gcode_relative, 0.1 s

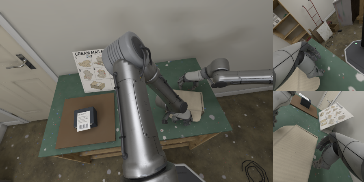R 644 -44 101, 1 0 -100, 35 94 1, 46, tips 13 19 134, 25 81 135, 7 82 135, -11 82 131. L 439 32 55, 0 -1 -100, 20 98 -1, 40, tips 14 -23 134, 25 -78 135, 6 -79 135, -11 -79 131. Base. Camera 184 251 823, 54 3 -84, -4 -100 -6

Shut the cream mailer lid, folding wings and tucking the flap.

T1 G91 G1 X1.6 Y-0.2 Z-0.8 A0.0 B0.0 C0.0 S46.1
